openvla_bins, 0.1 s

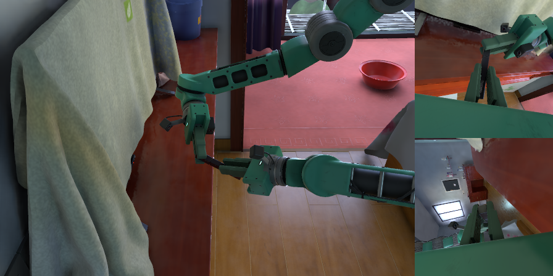R -15 58 879, 12 81 -57, -17 58 79, 14. L 33 67 879, -83 -3 56, 43 -68 59, 13. Base. Camera 664, -4 -79 -62

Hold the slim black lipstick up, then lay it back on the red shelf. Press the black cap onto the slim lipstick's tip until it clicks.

129 128 128 128 128 128 0 128 128 128 128 128 128 1 128 128 128
